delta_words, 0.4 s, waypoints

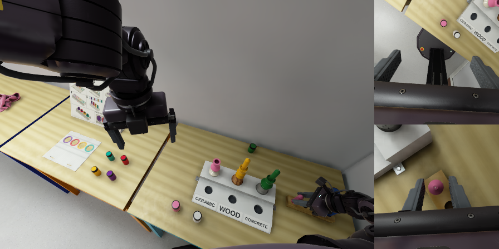R 492 761 235, -31 87 37, 76 0 64, 37. L -95 315 230, 0 100 0, 99 0 16, 110. Base. Camera 1652, 0 75 66, 100 0 0

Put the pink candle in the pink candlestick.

R right 1 close 25 L right 0 tipaway 0 B500500500
